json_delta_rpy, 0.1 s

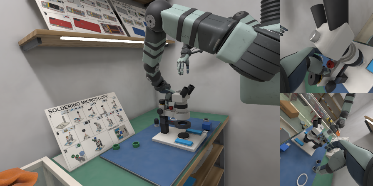R 471 -239 344, -1 0 -100, 9 100 0, 65, tips 12 1 104, 20 78 106, 6 78 105, -8 34 55. L 456 -22 190, 1 1 -100, 16 99 1, 7, tips -1 -26 104, 26 -54 105, 6 -37 58, -9 -34 52. Base. Camera 41 677 420, 65 -74 -18, -76 -65 -11

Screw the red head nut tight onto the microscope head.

{"left": {"grip": 0.21, "thumb": {"thumb_x": 4.6, "thumb_y": 0.6, "thumb_z": 0.1}, "index": {"index_x": -3.6, "index_y": -0.9, "index_z": 0.1}}}
